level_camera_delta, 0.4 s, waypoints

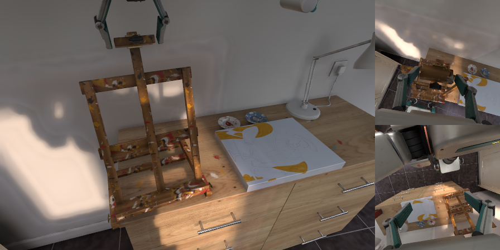R 154 22 186, 0 100 0, -97 0 -26, 144. L -120 120 486, -17 86 48, 94 0 34, 105. Camera 602, 0 60 80, 100 0 0

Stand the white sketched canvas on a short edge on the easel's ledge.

R501505502498502501500 L502495497501500500517
